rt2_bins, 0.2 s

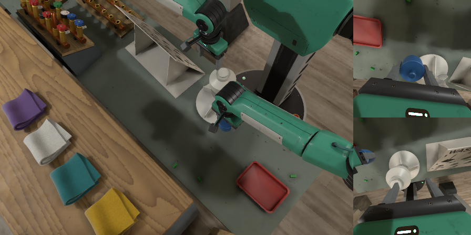R 362 -106 311, 0 0 -100, -1 -100 0, 74. L 456 72 187, -1 0 -100, 0 -100 0, 58. Camera 757 266 1076, -19 -35 -92, -72 68 -11

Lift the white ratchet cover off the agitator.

0 123 154 131 128 128 128 83 136 139 95 128 128 128 144
